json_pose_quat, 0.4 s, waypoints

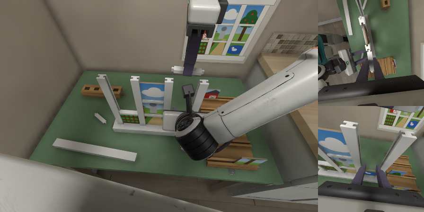R 442 1 924, 71 11 -69, 15 -99 0, 38. L 463 8 1099, 0 0 -100, 100 9 0, 17. Base. Head 13 53. Camera 142 16 1339, 59 14 -80, 22 -97 0
{"right": {"position": [0.442, 0.001, 0.924], "rotation": [0.030, -0.918, -0.068, -0.390], "gripper": 0.038}, "left": {"position": [0.463, 0.008, 1.099], "rotation": [0.000, -0.676, -0.737, -0.003], "gripper": 0.017}, "base": [0.000, 0.000, 0.000], "head": [0.227, 0.926]}

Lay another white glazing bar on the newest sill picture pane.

{"right": {"position": [0.443, 0.001, 0.924]}, "left": {"position": [0.460, 0.004, 1.075], "rotation": [0.000, -0.653, -0.757, -0.003], "gripper": 0.000}, "head": [0.225, 0.926]}
